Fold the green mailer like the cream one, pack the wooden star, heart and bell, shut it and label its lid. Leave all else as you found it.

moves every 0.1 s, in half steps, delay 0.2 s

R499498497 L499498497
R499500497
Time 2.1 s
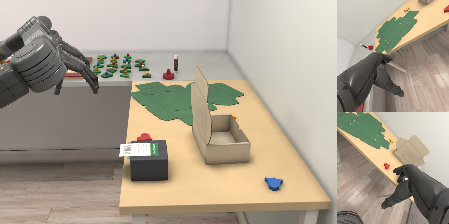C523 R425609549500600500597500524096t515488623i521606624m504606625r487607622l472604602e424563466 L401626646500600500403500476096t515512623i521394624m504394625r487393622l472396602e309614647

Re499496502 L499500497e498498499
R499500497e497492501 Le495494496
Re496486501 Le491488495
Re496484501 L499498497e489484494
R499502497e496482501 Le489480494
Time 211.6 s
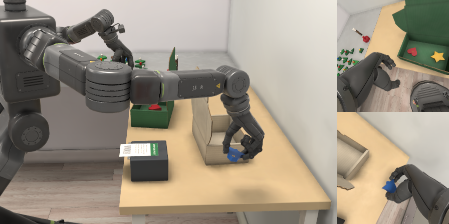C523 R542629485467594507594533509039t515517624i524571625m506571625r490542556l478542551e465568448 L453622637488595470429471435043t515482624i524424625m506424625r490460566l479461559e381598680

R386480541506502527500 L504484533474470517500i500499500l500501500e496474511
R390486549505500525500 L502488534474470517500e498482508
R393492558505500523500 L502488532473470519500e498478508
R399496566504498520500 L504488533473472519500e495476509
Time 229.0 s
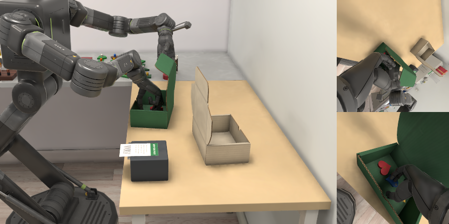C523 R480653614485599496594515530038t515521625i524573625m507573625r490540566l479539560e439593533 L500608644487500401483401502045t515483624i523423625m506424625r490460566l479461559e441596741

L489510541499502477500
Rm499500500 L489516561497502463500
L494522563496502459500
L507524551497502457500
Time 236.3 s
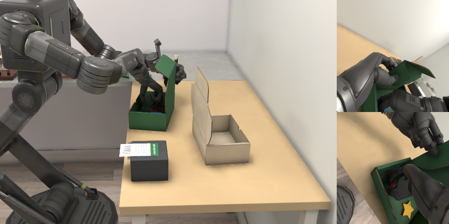C523 R480653622485599493587517546020t515530624i523564625m506564625r490540566l478539560e442593539 L505624629486507401401500514011t516463623i523437625m506437624r490459561l478460555e424630724

Ri500499500m500502502 Lt501488496i499508497m500506498r500499499
Rm500504503 Lt501488496r500499499l500500499
Lt501487495i499508497m500506498
Rm500506503 Lt501486495i499508498m500506498r500500499l500499499
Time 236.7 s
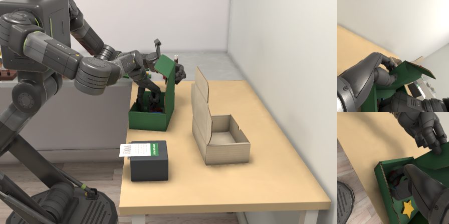C523 R478654621485599492584517552018t515530624i523565626m506561623r490540566l478539560e441593537 L505624629486507401401500514006t516460622i523440624m506440624r490458560l479460554e424630724

Rm501507504 Lt502486494i499508498m499507498r500500499
Rm501508504 Lt502485494i499509498m499507498r499500498
Lt502483493i499509497m499508497l500500499
R497506497m500509504 Lt502482492i499509497
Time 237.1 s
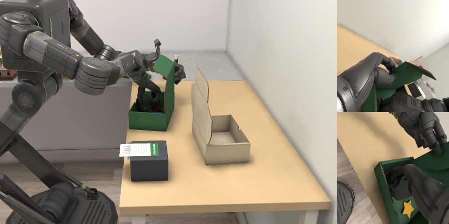C523 R478654621485599492584517552018t515530624i523564626m506561623r490540566l478539560e441593537 L505624629486507401401500514001t516458622i523442624m506441623r490458559l478459553e424630724

Lt502485493i499508497
Rm500510505 Lt501494498i499503499m500502499
Rm501510505 L499500502t500501500i499499500m500499500l500500501
Rm501511505 Lt500501500
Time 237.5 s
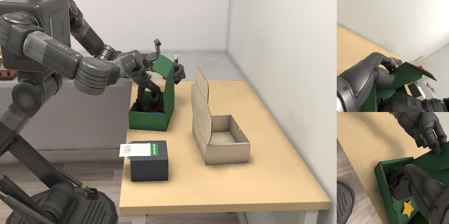C523 R478654621485599492584517551018t515529624i523564626m506561624r490540566l478539560e441593537 L505624629486507401401500514000t516458622i524443624m505442623r489458557l478459552e424630724

Rm501512505 L497500501500502500500t500501500i500498500m500498500
L497498501t500501500i500498500m500498500
Rm501513505 L497498501500502500500t500505500i500496500m500495500r500500501
L498498499500502500500t500516500i500488500m500488500r501502503l501502503
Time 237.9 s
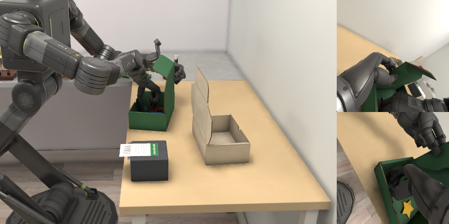C523 R478654621486599491584517551018t515529624i523564626m506562624r490540566l478539560e441593537 L505624630486507401401500514006t516461623i523440625m505440624r489458557l478459553e424630724

Rm501514505 Lt500522501i500486500m501486501r501501506l501501503
L499498497500502500500t500522500i500491500m501491501r500501505l500500503
Rm501515505 L497498501t499513500i500499500m500500501r500500504l500500503
L498500518t499512499i500497500m500497500l500500502
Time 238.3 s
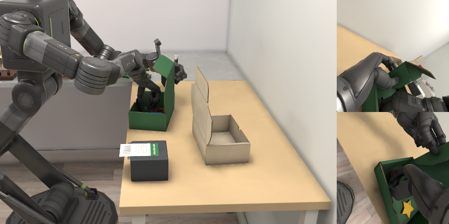C523 R478654621486599491584517551019t515529624i523564626m506562625r490540566l478539560e441593537 L504624630484507401401500516038t515479624i523427625m506426625r490460562l478460556e424630724

Rm501515505 L498500537t500508500m500497500r500500502
Rm501516505 L503500558t500500501l501500501
L507498563t500493501r500500501
Rm501516505 L508498547t500492501
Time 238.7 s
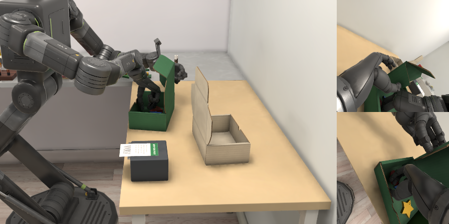C523 R478654621486599491584517551019t515529624i523564626m506562625r490540566l478539560e441593537 L504624635484507402401500516055t515493623i523423625m506423625r490460565l478460558e421630727

Rm501516505 L505498523t500494500l500501501
Rm501516505
Rm501517505
hold
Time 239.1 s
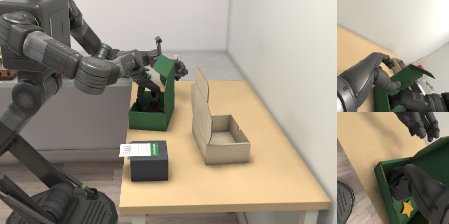C523 R478654621486599491584517551019t515529624i523564626m506563625r490540566l478539560e441592537 L505624642484507402401500516048t515485624i523423625m506423625r490460566l479461559e420629729

hold
hold
L503500499
hold
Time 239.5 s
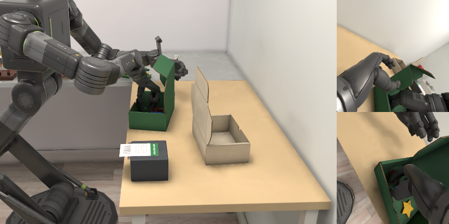C523 R478653621486599491584517551020t515530624i523564626m506564625r490540566l478539560e441592537 L505624642484507402401500516047t515484624i523423625m506423625r490460566l478461559e420629728

Rm501517505 L503500499
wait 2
R499482497 L486492518510508495500t500498500i500501500m500502500
R497450495t500497501i500503500m501520505 L469484536519516487500t500493500i500507500m500508500e497464547
R493418481508502501500t500491501i500508500m501523502 L465482537527522481500t500489500i500511500m500512500e504456552
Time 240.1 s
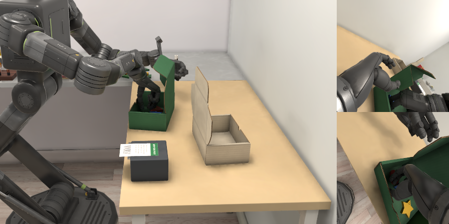C523 R478653621486599491584517551020t515529624i523564626m506564625r490540566l478539560e441592537 L506624642484507402401500516047t515484624i523423625m506423625r490460566l478461559e420630728

R484400463516506501500t500486500i500513499m500506497 L467486519530524480500t500489500i500511500m500512500
R479404441527510502500i500511500m499496496e450462415 L468490500530524480500t500491500m500505500
R477418428535512503500m499492497e428472403 L467492491530524478500t500498500i500504500m500504500
R479436422539512504500i500502500 L464494486530524478500t500497500i500503500
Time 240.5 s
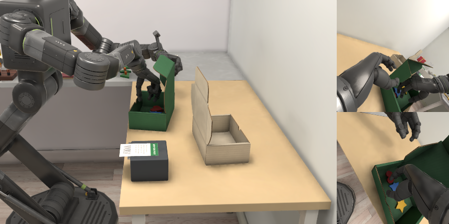C523 R477641618485599496585515551043t515521625i523572626m507587628r490540566l478539560e440587531 L500623648474523406404506528026t515474624i523433625m506434625r490460566l478461559e421623736

R480450424541512505500 L461494483530522478500t500498499i500501500m500502499
R484458426539514504500m500499500 L452492480530522478500t501490497i500504499m500505498r500500498l500499498
R486462426539514502500 L444492478528522478500t500501500i500499500m500501500r500500501l501500500
R487470424539514504500 L435492473529524476500t500496499i500502499m500502499r500500499l501500500
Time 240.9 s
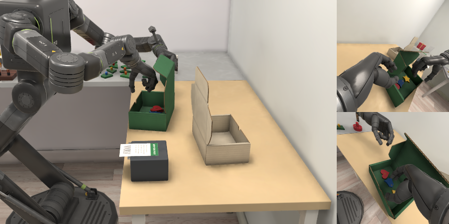C523 R473627604483596524589504546049t515515624i523578626m506580625r490540566l478539560e419583510 L492622646465547419412512546016t515469624i523437625m506438625r490460566l478461559e425616740

R491474424539514504500 L435494468527522475500t501491498i499505499m500504499r500500497l500500498
R496480421539514504500 L434494462527522475500t500502501i500498501m500499501r500500501l500500501
R500484420539514502500 L438498459528522478500t500500501i500500501m500500501r500500501l500500501
R507488418539514502500 L447500456528522478500t499507502i501497501m500496501r500500502
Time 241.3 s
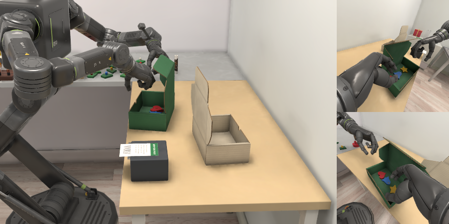C523 R471622592484588545592497538049t515515624i524578625m506579625r490540566l478539560e405582501 L482622642463565433421515559007t516463622i523440624m506442624r490460564l479461558e427612742

R516494417539516504500 L458504455528522478500
R528500414539516504500 L470508455528524478500
R538508414539516504500 L479512453528524478500
R553516412539518504500 L487514454528524478500
